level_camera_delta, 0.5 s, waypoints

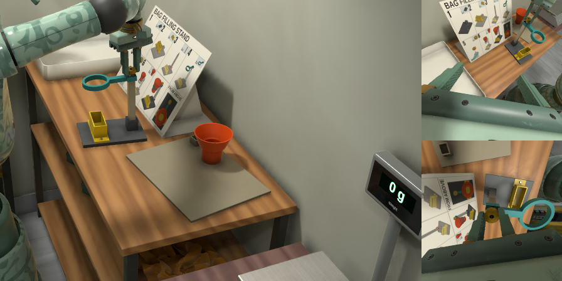R -168 793 1644, 2 100 1, -77 2 -64, 27. L -464 695 1936, 72 63 -27, -39 4 -92, 110. Camera 1003, 4 52 85, 100 -8 0

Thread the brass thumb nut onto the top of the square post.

R500502500503622502473 L501500499500499500500
